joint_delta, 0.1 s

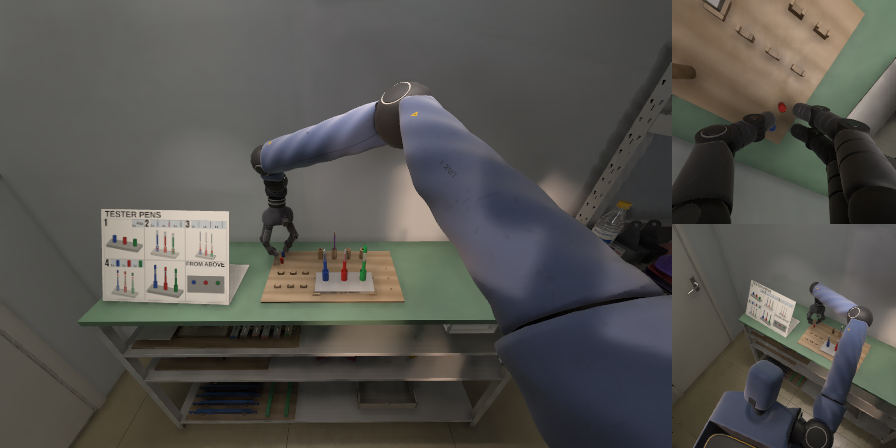R joints 109 6 -126 71 -62 36 50, 899 28 932, -11 7 -99, -27 96 10, 20, tips 0 -22 176, 15 20 178, -15 20 178. Torso joints 661. Head -13 32. Camera 146 -22 1499, 83 -18 -53, -22 -98 0

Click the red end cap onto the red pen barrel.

R489500499497504492500499t500500500i500501499m500500500
